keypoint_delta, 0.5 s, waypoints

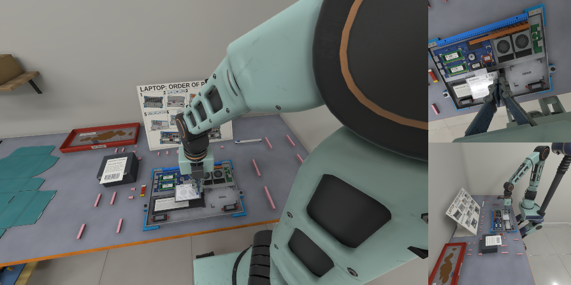R -55 508 301, -3 100 0, 99 3 15, 0. Base. Camera 1384, 0 69 72, 100 0 0

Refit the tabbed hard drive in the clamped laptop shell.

R611504506506500499497499498 B500500500
